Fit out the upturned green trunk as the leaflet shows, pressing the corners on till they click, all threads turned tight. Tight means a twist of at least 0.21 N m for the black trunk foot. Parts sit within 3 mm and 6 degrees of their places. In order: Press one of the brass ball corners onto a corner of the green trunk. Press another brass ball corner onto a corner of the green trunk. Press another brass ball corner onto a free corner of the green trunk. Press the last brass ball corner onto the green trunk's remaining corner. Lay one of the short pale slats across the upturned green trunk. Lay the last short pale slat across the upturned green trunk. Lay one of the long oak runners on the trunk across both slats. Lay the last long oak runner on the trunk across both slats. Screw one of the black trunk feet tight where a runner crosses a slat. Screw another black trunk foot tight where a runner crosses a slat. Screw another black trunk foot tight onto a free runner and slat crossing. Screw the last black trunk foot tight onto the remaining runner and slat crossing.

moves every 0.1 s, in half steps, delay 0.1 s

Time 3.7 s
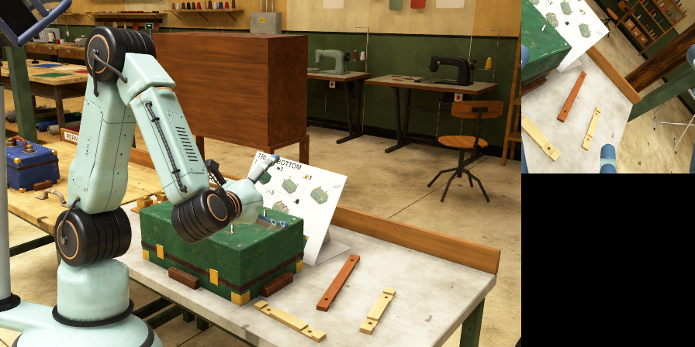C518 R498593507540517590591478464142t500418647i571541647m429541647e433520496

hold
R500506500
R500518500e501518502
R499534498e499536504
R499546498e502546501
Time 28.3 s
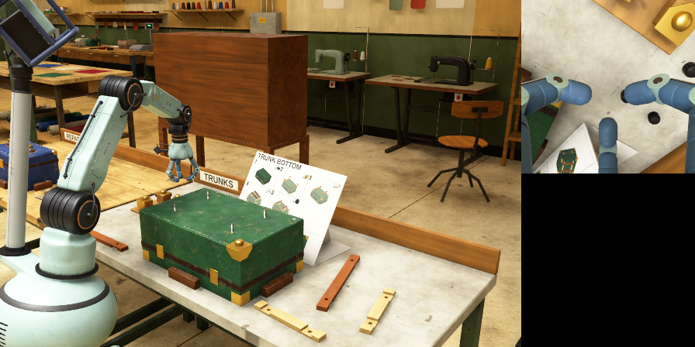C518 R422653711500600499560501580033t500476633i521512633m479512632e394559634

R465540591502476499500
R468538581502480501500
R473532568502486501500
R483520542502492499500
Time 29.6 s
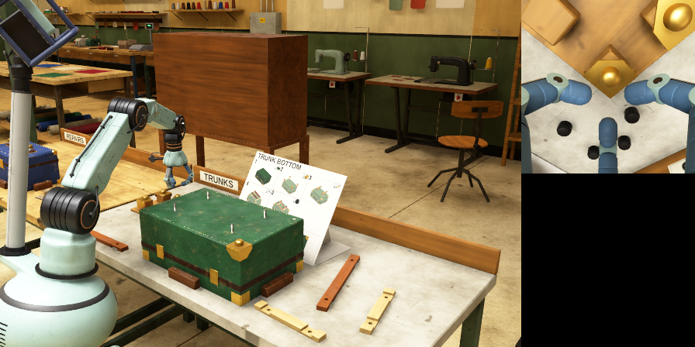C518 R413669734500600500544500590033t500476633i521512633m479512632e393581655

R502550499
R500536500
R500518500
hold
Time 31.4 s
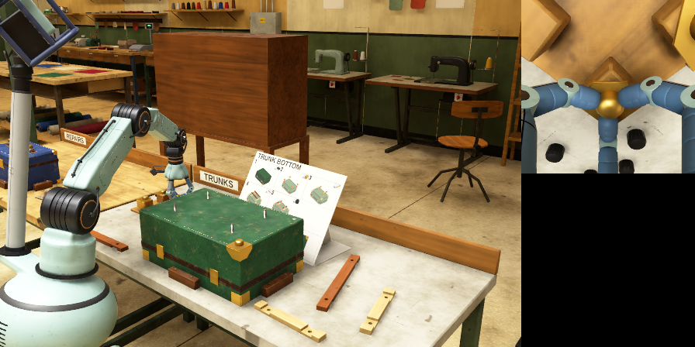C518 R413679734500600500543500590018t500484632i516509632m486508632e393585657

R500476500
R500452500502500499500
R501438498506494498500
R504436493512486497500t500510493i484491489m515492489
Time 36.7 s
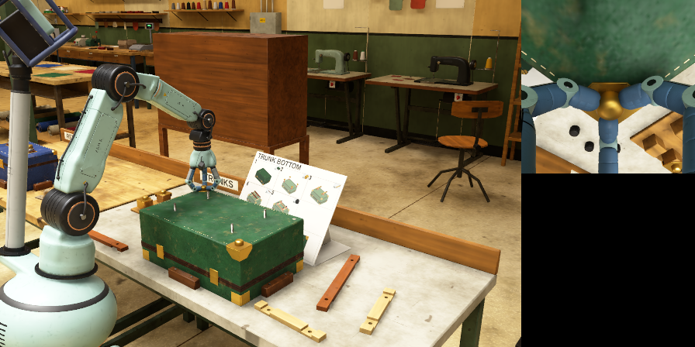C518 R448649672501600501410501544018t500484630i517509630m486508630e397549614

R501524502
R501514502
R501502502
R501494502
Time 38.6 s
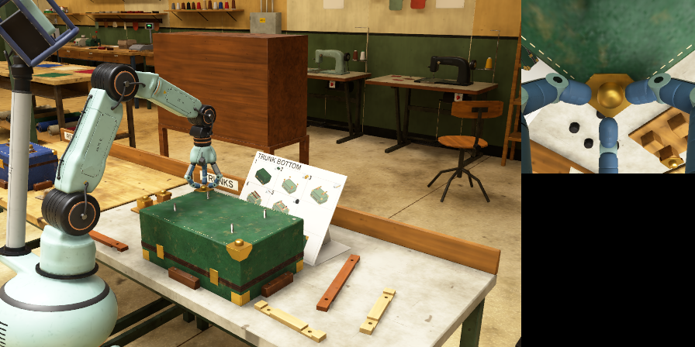C518 R448645673500600500410501543033t500475633i522512633m479512632e396548613

R476440519511486489500
R461464531517482485500
R449490541520478484500
R446506546520476484500
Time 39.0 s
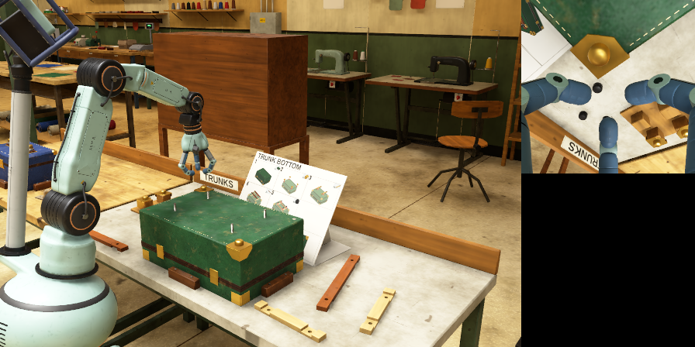C518 R441635678509599511406505533033t500475633i521512633m479513632e389544607

R446514546522476483500
R446520546523476485500
R448522543523476485500
R450526543523478485500
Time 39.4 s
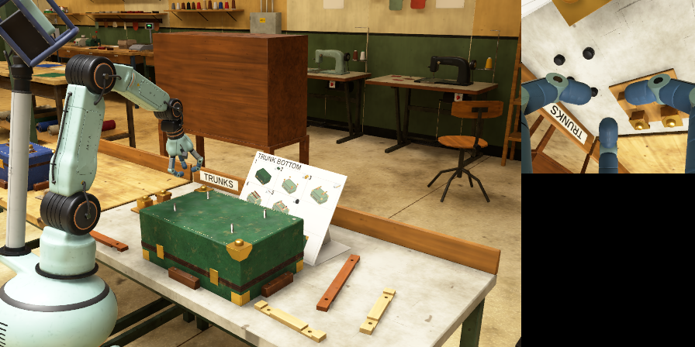C518 R430638689517594529402513517033t500475633i521512633m479513632e383542602

R448526543523478485500
R446528546521476486500
R443530549515474488500
R443530551501474496500
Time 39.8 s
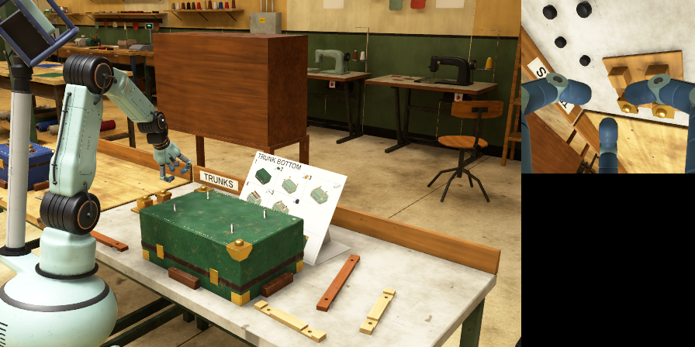C518 R417645701521585548403524499033t500475633i521512633m479513632e382542604

R445528550486476502500
R447528550476476504500
R451528549472476506500
R451526549472478506500
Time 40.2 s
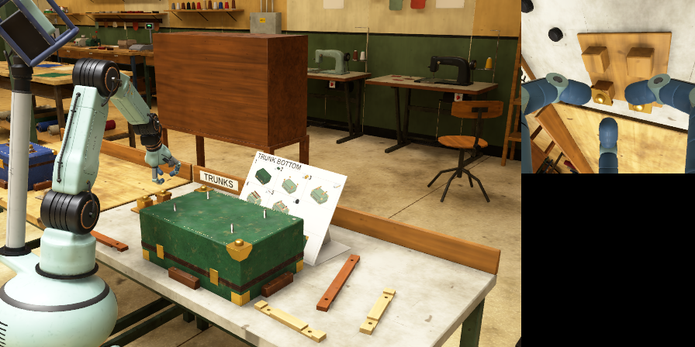C518 R406650710512591539404521481033t500475633i521512633m479513632e384545613

R451526549472478504500
R451528547474476503500
R451528549474476503500
R451526549474476503500
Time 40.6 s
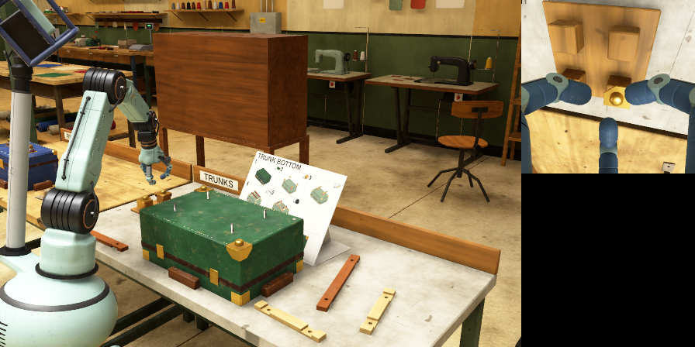C518 R394657722504598518410511458033t500475633i521512633m479513632e383556634

R449528549474476505500
R454526544478480504500
R461522538484486502500
R477512521492492502500
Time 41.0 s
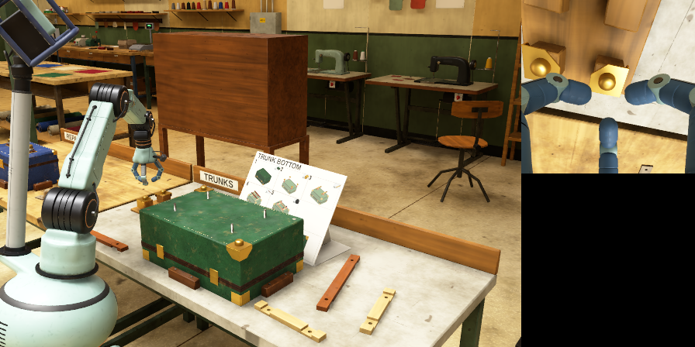C518 R383662731500600501417501444033t500475633i521512633m479513632e380570649

R493504506498498501500
hold
R500500500
R501504502
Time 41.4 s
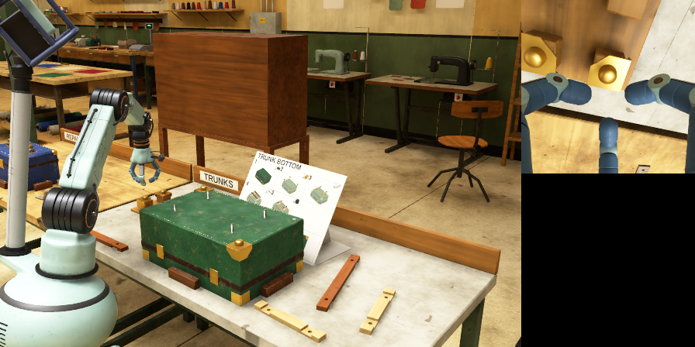C518 R382663732500600500418500443033t500475633i521512633m479513632e379571651

R499522502
R497544503
R497562503
R499566504
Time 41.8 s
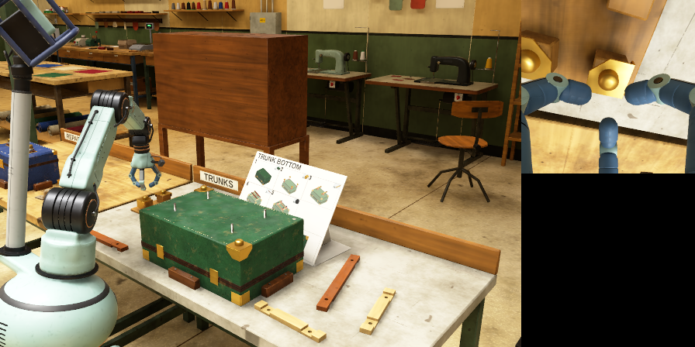C518 R382671732500600500418500443033t500475633i521512633m479513632e379574653

R499556502
R500538500
R499518498
hold
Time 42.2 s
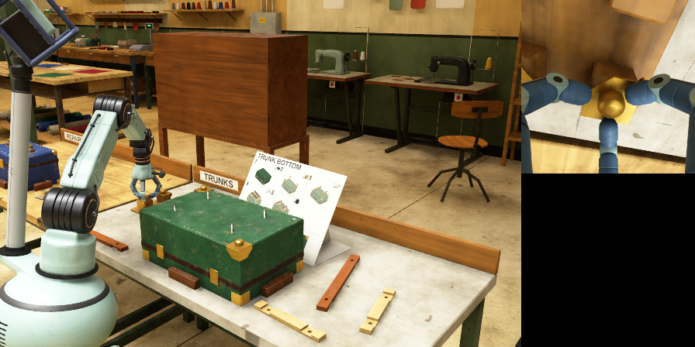C518 R382679733500600500418500443033t500476632i521512632m479513632e380578656

Rm500500501
hold
Rt500505501i496498501m503498501
R500504500m504498501
R500502500t500504500i496498500
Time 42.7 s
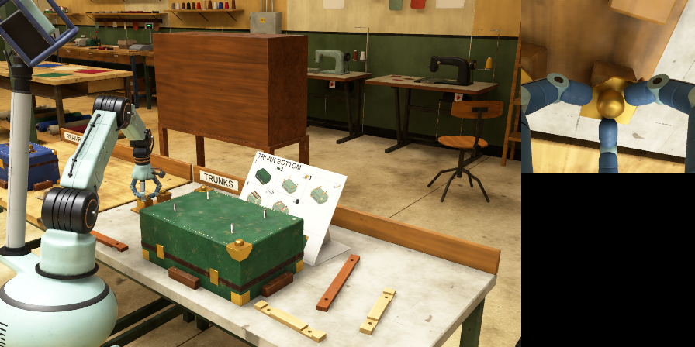C518 R381679733500600500417500443028t500479633i519511633m481511632e380578656

Rt500503500i496497500m504497500
Rt500503500i500499500m504497500
Rt500503500m504497500
Rt500504500m504498500
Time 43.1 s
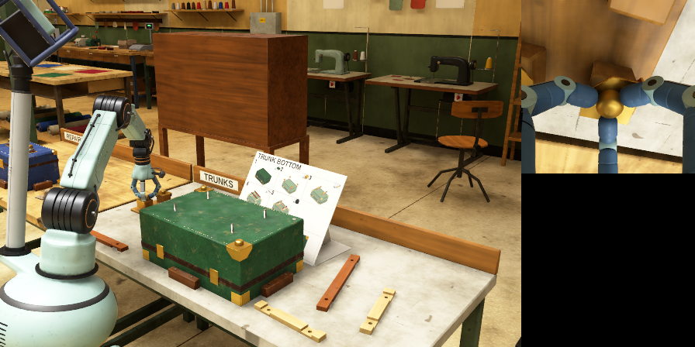C518 R381679733500600500418500443021t500482633i518510633m485509633e380578656

Rt500501500m500501500
Rt500504497i491495495m508496495
Rt500510492i483491488m515491488
Rt500514489i478488482m521488482
Rt500514491i480489484m520489484
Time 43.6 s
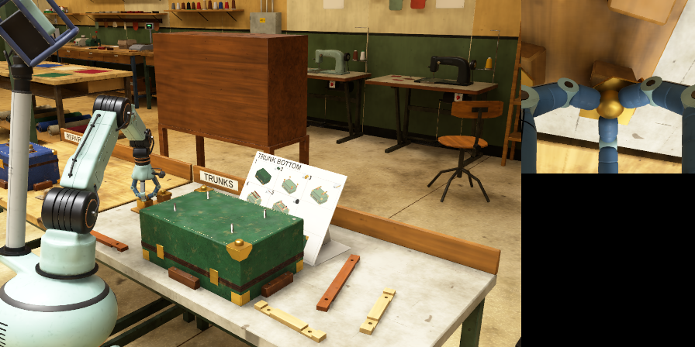C518 R381680733500600500418500443018t500484631i516509632m486508631e380578656

hold
R500498500t500513491
R500478500
R500454500
R502434493504500499500
R505426480508500500500
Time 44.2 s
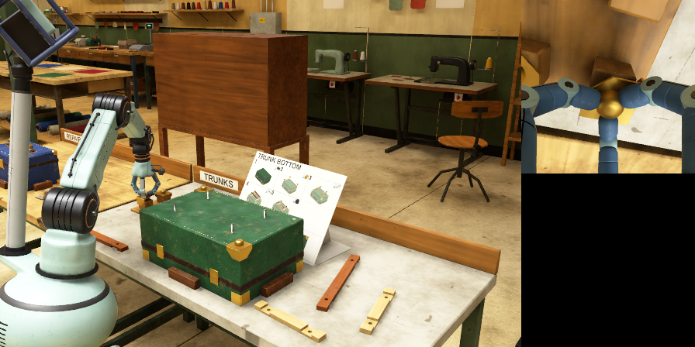C518 R382673733500600501418501443018t500484631i516509632m486508632e379573652

R512428453514500498500
R517436427520500497500
R521446411522502498500
R523456404524502497500
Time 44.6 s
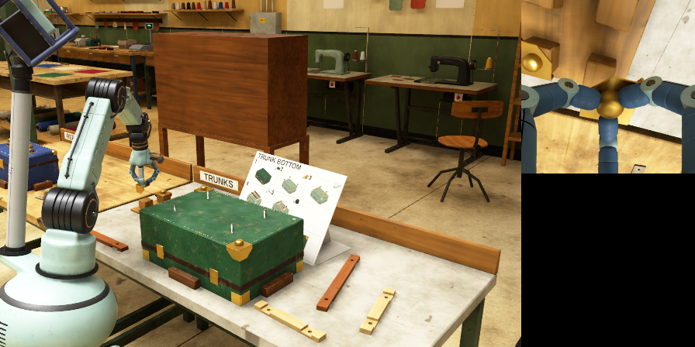C518 R384660723502599511418508444018t500484631i516509632m486508632e380559639

R523462402523500494500
R522462400521500492500
R521464403521500492500
R523466402521500492500
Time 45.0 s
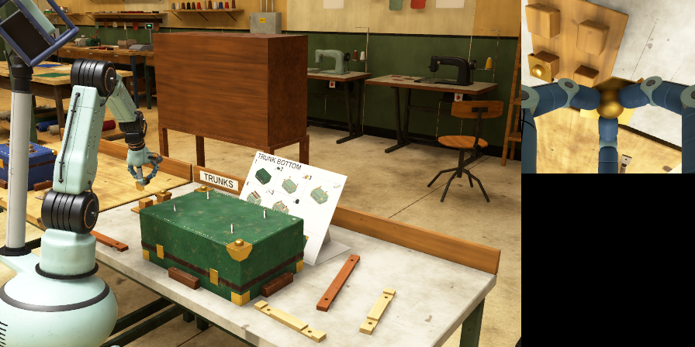C518 R390650700506595532418523448018t500484631i516509632m486508632e380542605

R523464402521502492500
R523464402520502490500
R523466402517502487500
R523470404513502488500
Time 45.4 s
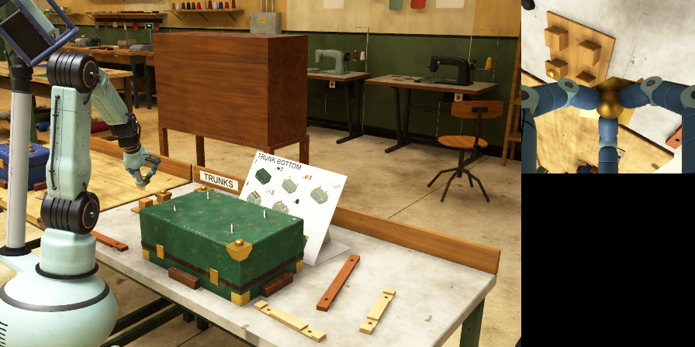C518 R395642678513587547420537454018t500484631i516509632m486508632e374538575

R525472408496502493500
R522474415479504498500
R521480426468504505500
R521484432465502510500
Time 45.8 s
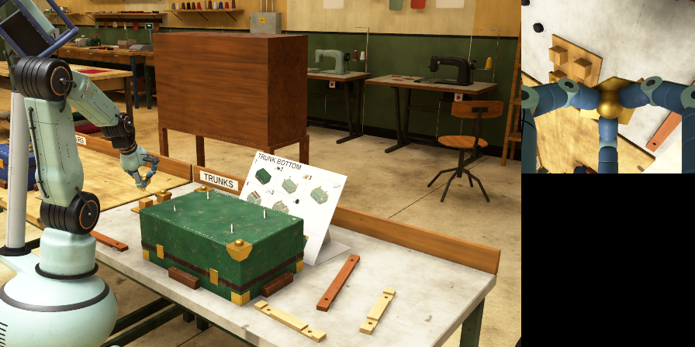C518 R400636658518589542420538453018t500484631i516509632m486508632e366540559

R521488432464500512500
R521492432464500512500
R521498432464500514500
R521502432467502517500
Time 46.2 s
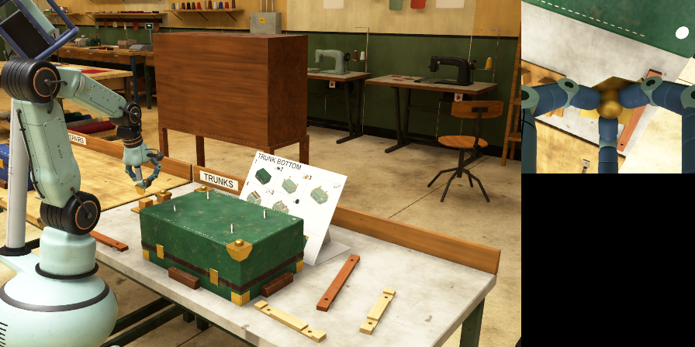C518 R404634644511597521418521447018t500484631i516509632m486508632e361539560

R517508435473502516500
R516512444480500512500
R510508468488500508500
R504502491
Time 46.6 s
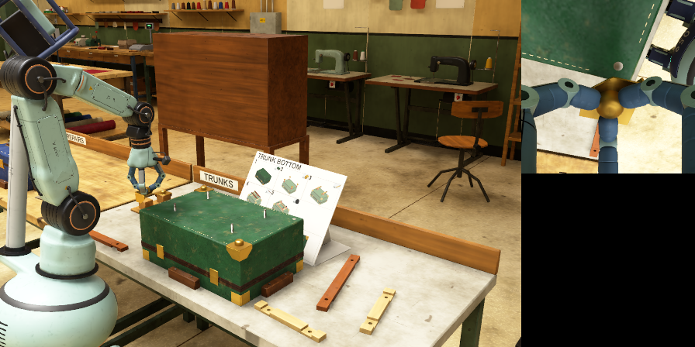C518 R407636629501600503417502445018t500484631i516509632m486508632e357539567

hold
hold
R498518501500498500500
R498538499498496501500
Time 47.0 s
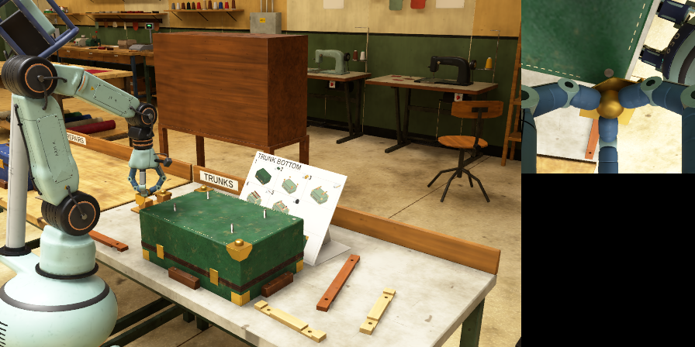C518 R408637628500600500416500445018t500484631i516509632m486508632e357538568

R499540498
R500536500
R504528499
R508522500
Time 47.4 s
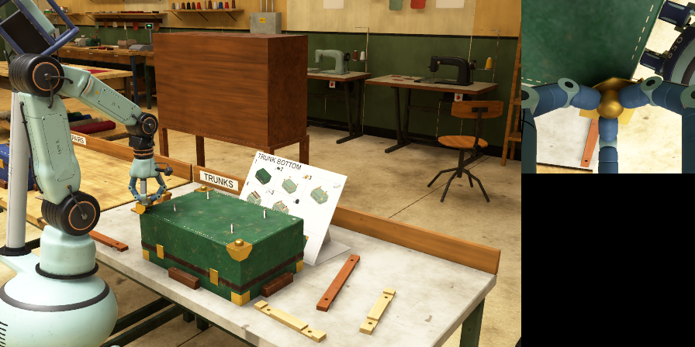C518 R408646628499600499417499444018t500484631i516509632m486508632e361538573

R506518500
R502516499
R499510498
hold
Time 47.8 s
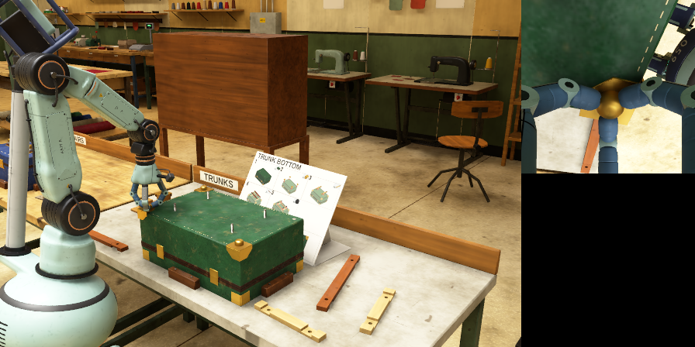C518 R409649628499600500417499444018t500484631i516510631m486508632e362537575

hold
R502512499
R502520499
R502528499
R502532499
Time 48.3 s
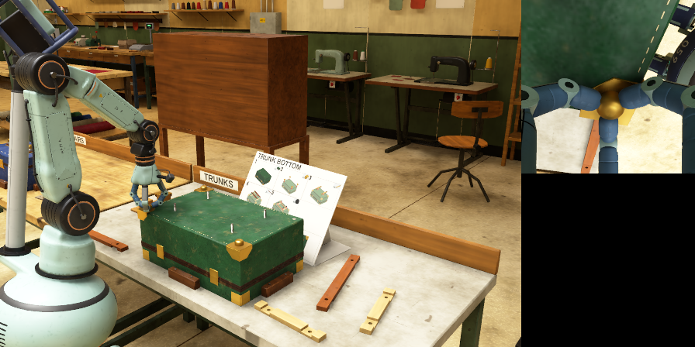C518 R409650628500600500417500444018t500485630i516510631m486509631e363537575

R501532498
R501530498
R501520498
R501510498
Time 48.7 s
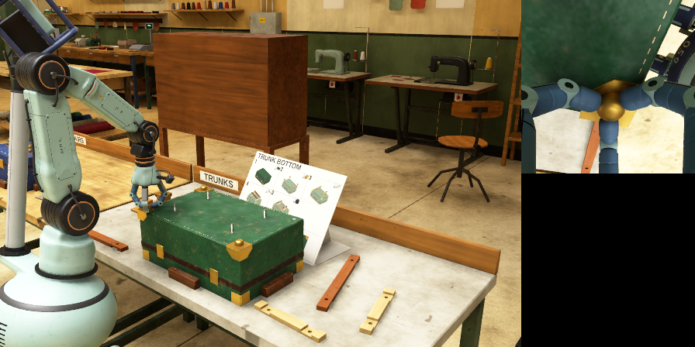C518 R409650628500600500417500444018t500485630i516510630m486509630e363537575

R501500498
R501492498500500500500
R502492499
hold
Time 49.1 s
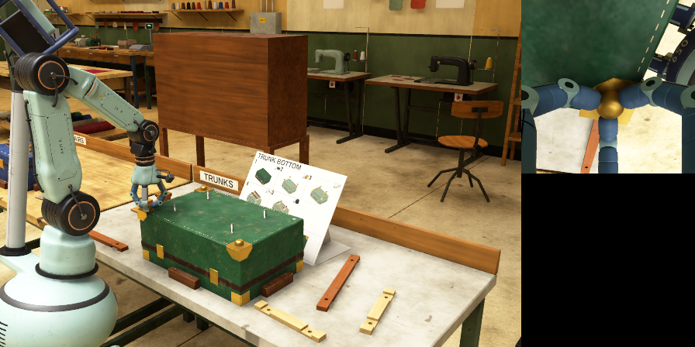C518 R408649628499600500417499444017t500484631i516509632m486508632e362538575

hold
Rt500507495i489494492m511494492
Rt500500499i499500500m501500500
Rt500498500i502501500m498501500
R502496499t500496500i504502500m497502500
Rt500493500i505503499m495503499
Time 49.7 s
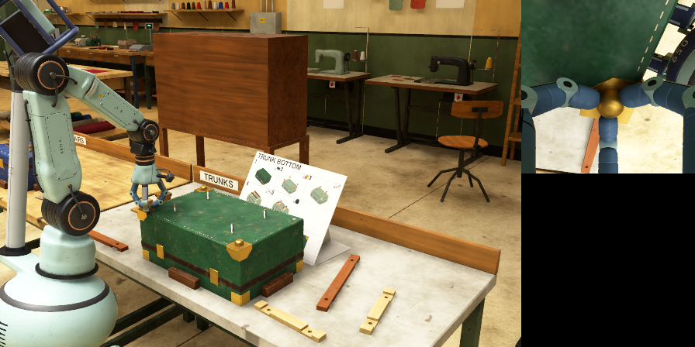C518 R409649628500600500417500444021t500483632i517510632m484509633e362538575

Rt500494501i505502500m495503499
Ri502501501m496502500
R500496500
R500476500
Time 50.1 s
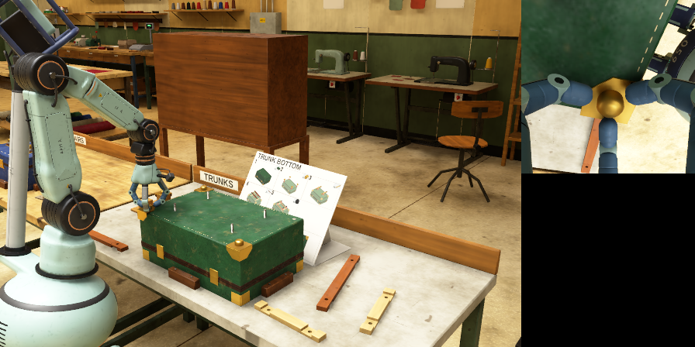C518 R409648628500600500417500444033t500476632i522512633m479512632e362538574

R499456502502500499500
R498442517507504496500
R497440534512510490500
R493462552520514488500
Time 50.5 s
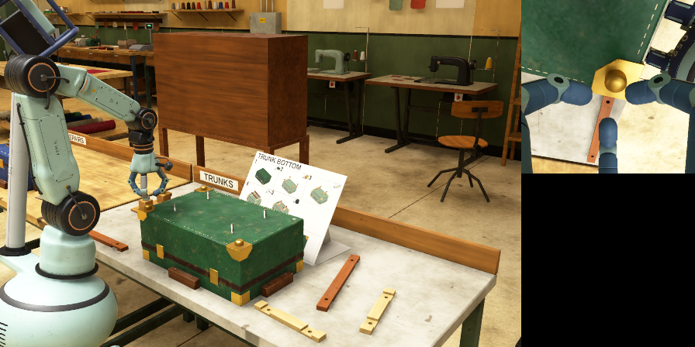C518 R409638631502600504416504446033t500476633i522512633m479512632e358538570

R491486565525516487500
R492500569530518488500
R492508569530518490500
R492514569533516491500
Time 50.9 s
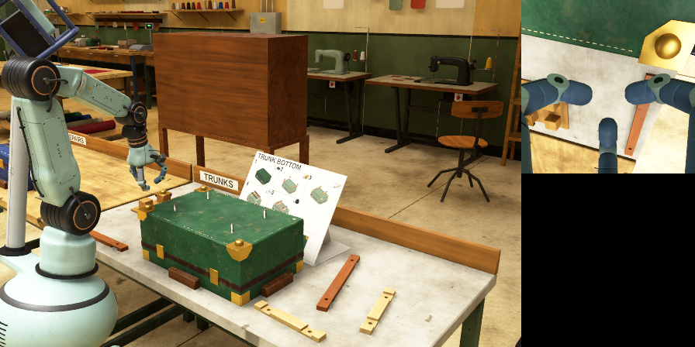C518 R407635645513597522411521459033t500476633i521512633m479512632e360539563

R491516567534516495500
R491518567534516497500
R491520571533514499500
R490524584525516508500
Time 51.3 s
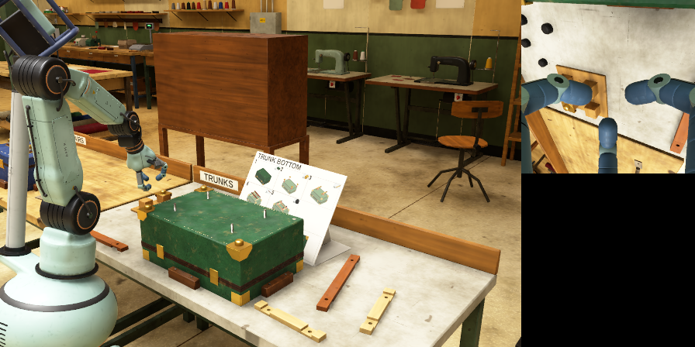C518 R405639663521587544408533479033t500476633i521512633m479512632e368538566

R489526596514518515500
R491528602501520520500
R491530602490522524500
R489530605485522523500
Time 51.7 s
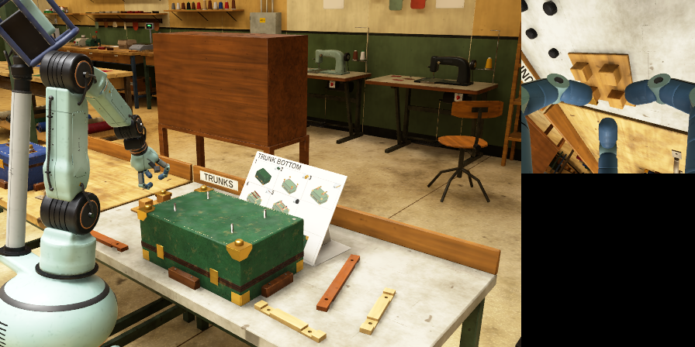C518 R403644685515589543402519495033t500476633i521512633m479512632e377538590

R491530602485522521500
R491530602484522519500
R491530604482524517500
R491528602481524515500
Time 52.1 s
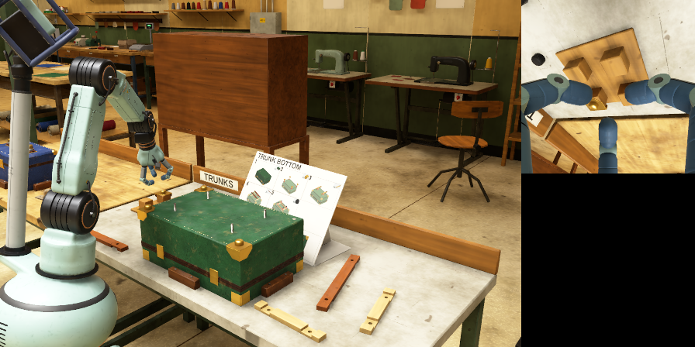C518 R401650704509595530401507508033t500476633i521512633m479512632e382544610

R489530605483524513500
R491528602482524511500
R491528604482524509500
R492528606481524507500
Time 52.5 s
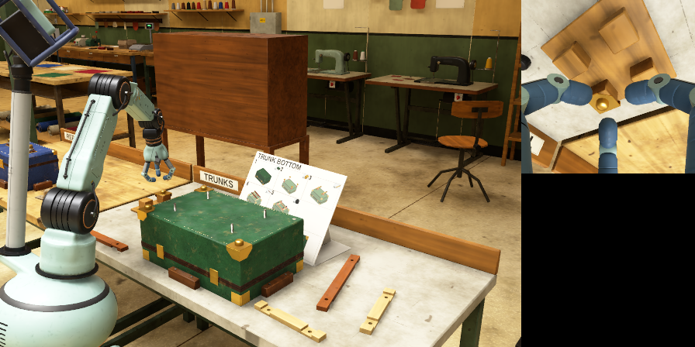C518 R398657729503599512404499529033t500476633i521512633m479512632e385564643

R491526602483524505500
R493522587487520504500
R493518566492512502500
R497510536498506501500
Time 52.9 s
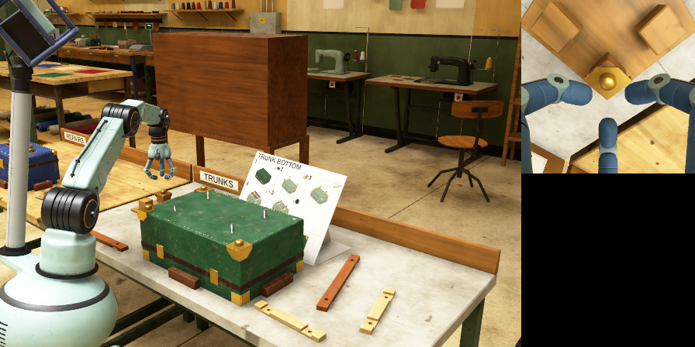C518 R396663748500600499409501542033t500476633i521512633m479512632e384591663

hold
R502496501
hold
R501504502
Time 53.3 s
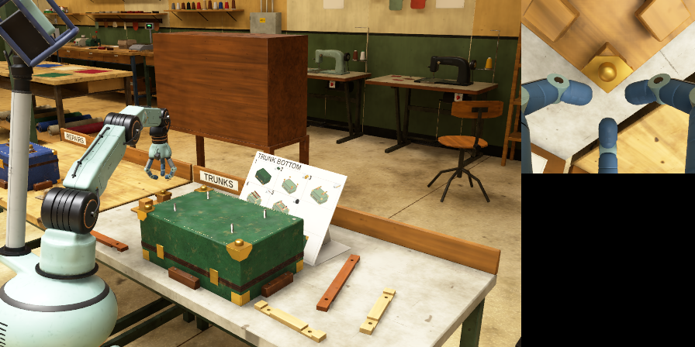C518 R396663749500600500410500543033t500476633i521512633m479512632e384594664

R502522501
R504542499
R504558499
R504562501
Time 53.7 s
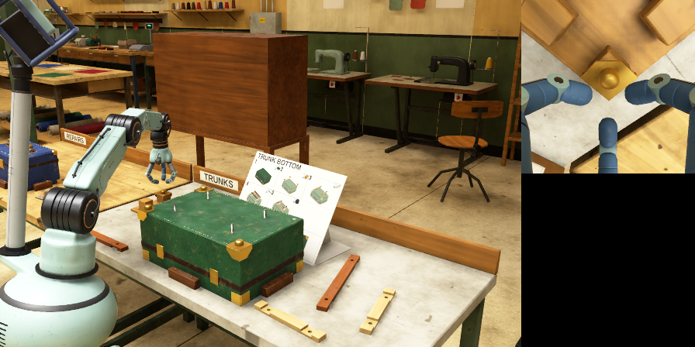C518 R396669749500600500410500543033t500476633i521512633m479512632e384595665

R502550499
R500534500
R500518500
hold
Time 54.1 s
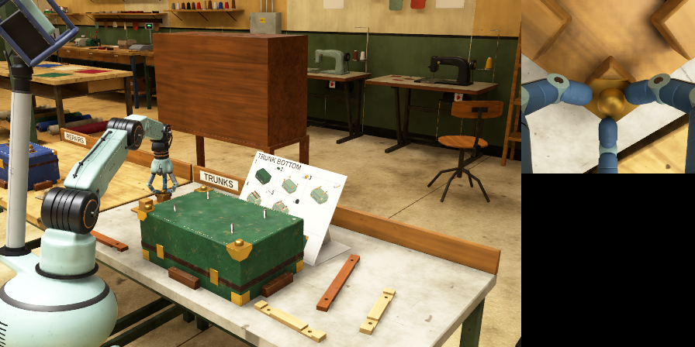C518 R397679749500600500410500543033t500476633i521512633m479512632e385598666

hold
Rt500506500i496497500m504498500
R500500500502498499500
Ri495497500m504498500
R500500500500500500500t500503500i496498500m504498500
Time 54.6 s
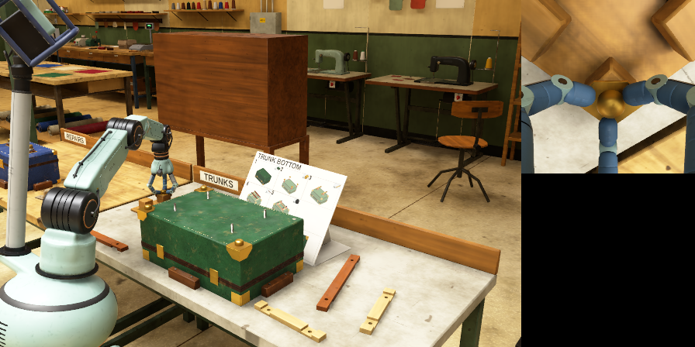C518 R397679749500600500410500543026t500480633i519511633m481511632e385598666

Rt500503500i498499500m504498500
Rt500503500i500501500m504498500
Rt500501498i495497497m504498498
Rt500507494i486492490m511493491
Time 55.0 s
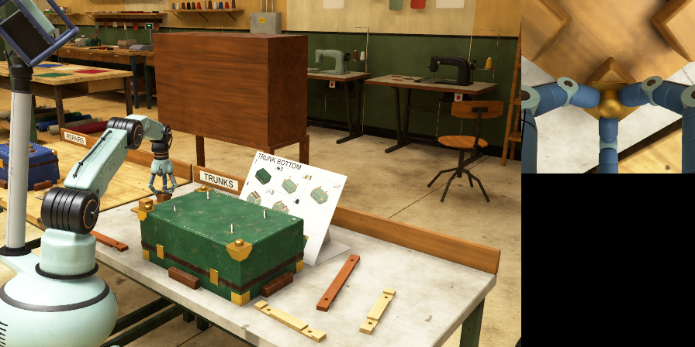C518 R397679749500600500410500543020t500483633i517510633m484509633e385598666

Rt500510492i483490487m514491488
Rt500509494i485492490m514492490
Rt500509494
Rt500510494i485492490m515492490
R500494500i485491489m515492489
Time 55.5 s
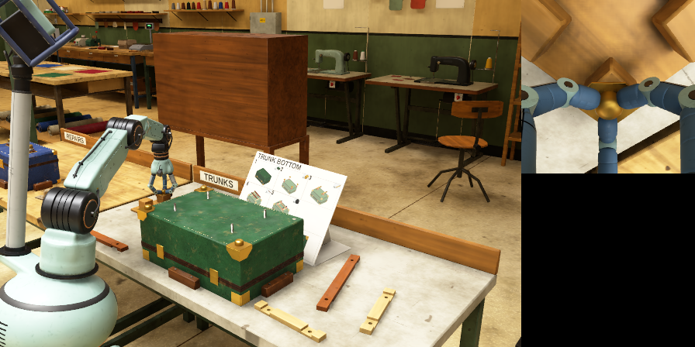C518 R397679749500600500410500543018t500484631i515508632m485508632e385598666

R500474500t500510493i484491488m516492488
R502452499t500511493
R508432492502504499500
R519422478504510501500t500512491i482489485m518490485
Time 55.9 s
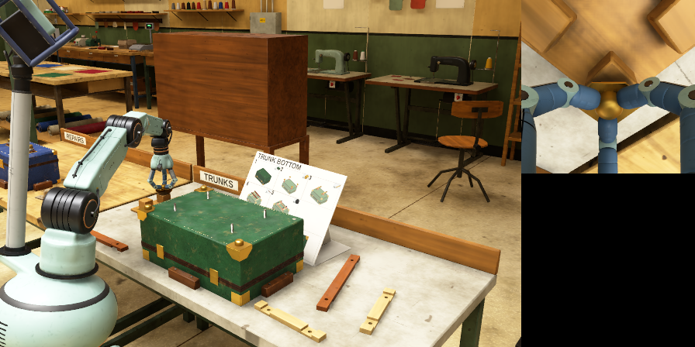C518 R397672749500600501410500543018t500484632i515508632m485508632e385596665

R538424456510516499500t500513491i480489484m520490484
R555434437513522496500
R562444425515526496500
R566452422516526498500
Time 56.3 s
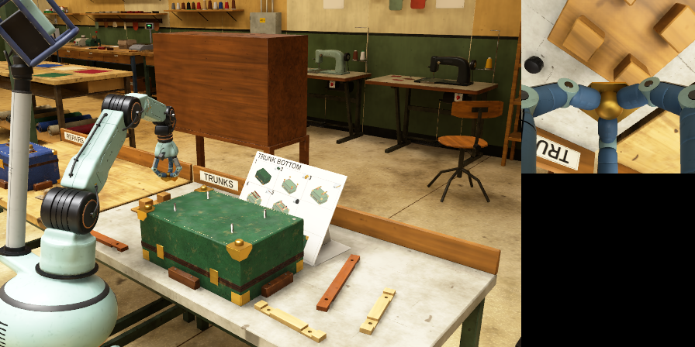C518 R408655736503599511418496557018t500484631i515508632m485508632e389571648

R566456422516524498500
R566460422517526495500
R568462421517526493500
R568464421515526494500
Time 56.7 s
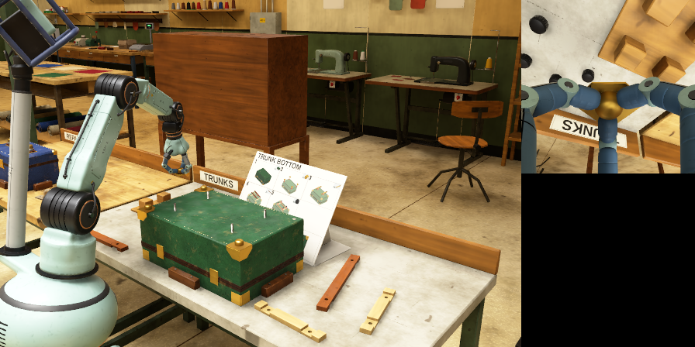C518 R421647722508597522429490570018t500484631i515508632m485508632e391558634

R567466419515526496500
R569468419515526494500
R567468419514524492500
R567470419514524492500
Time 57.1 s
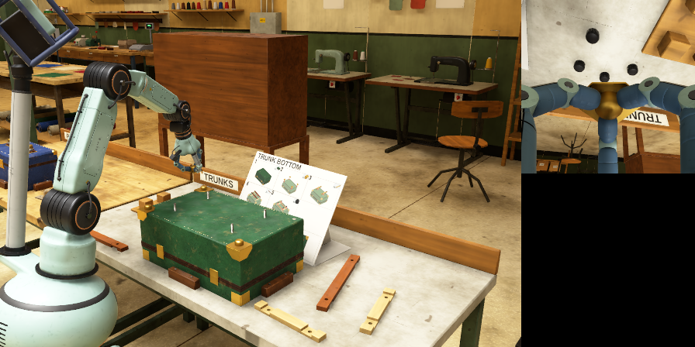C518 R439639702519593532445483581018t500484631i515508632m485508632e389546613

R569472419514526492500
R569474421514526490500
R569476419514526490500
R569478419514526490500
